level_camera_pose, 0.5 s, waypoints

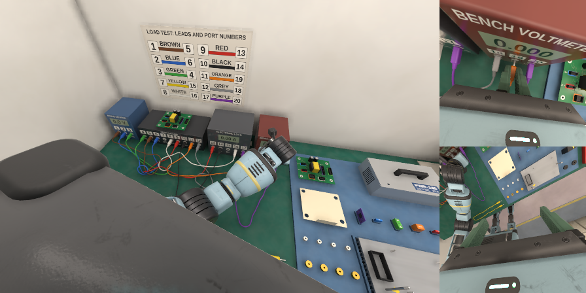R 339 122 117, 0 100 0, 89 0 -46, 110. L 208 566 451, 10 85 51, 98 1 -21, 11. Base. Head 28 47. Camera 616, 0 73 68, 100 0 0
R585531279500600500589500454110 L552642363510585551598501479011 B500500500 E500500

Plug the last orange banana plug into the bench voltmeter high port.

L552642365510585552598501479000
